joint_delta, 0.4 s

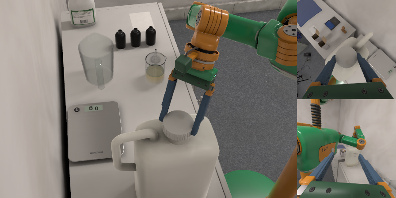R joints 44 53 -21 99 -29 90 -62, 273 -88 427, -36 93 -7, 93 36 5, 80. L joints 81 -5 53 129 88 99 -26, 201 434 328, -4 47 -88, 100 9 0, 65. Torso joints 876. Camera -7 876 965, 36 -55 -76, -83 -56 2

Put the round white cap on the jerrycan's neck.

R502499499499499500501500 L489496511505513496505490
